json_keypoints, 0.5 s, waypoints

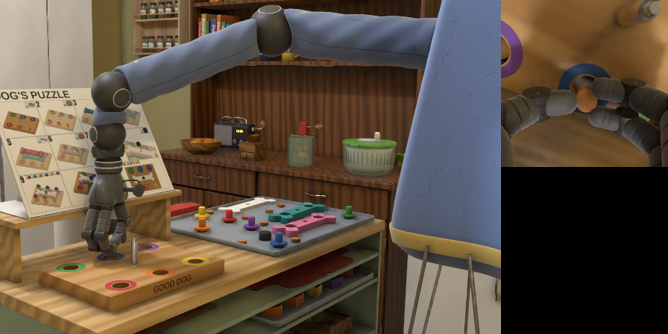R 817 196 930, 0 0 -100, -32 95 0, 11, tips 0 -18 158, 15 15 160, -15 15 159. Base. Camera -244 1116 1338, 58 -80 -15, -81 -59 1
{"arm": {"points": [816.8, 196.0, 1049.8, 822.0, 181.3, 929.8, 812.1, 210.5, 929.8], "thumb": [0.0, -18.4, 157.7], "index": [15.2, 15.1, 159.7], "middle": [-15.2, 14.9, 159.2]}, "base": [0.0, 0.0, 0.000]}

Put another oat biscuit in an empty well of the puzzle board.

{"arm": {"points": [816.2, 195.6, 1038.2, 819.6, 186.0, 918.2, 813.1, 205.0, 918.2], "thumb": [0.0, -15.8, 156.4], "index": [15.2, 11.7, 158.1], "middle": [-15.2, 13.2, 158.1]}, "base": [0.0, 0.0, 0.001]}
